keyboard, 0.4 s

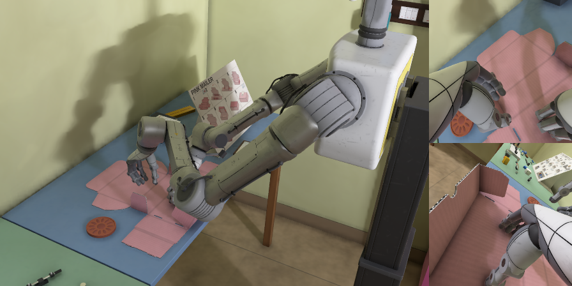R -61 1034 1379, -2 100 0, -62 -1 -79, 95, tips 9 -6 134, 25 106 136, 7 105 134, -11 108 131. L -188 934 1334, 27 96 -9, 79 -28 -55, 36, tips 14 -25 134, 24 -77 135, 6 -77 135, -11 -77 131. Base. Camera 1051, 2 51 86, 100 -3 0

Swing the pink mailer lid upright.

R> x1 L> a6 r4 s5 i1 e16 j3
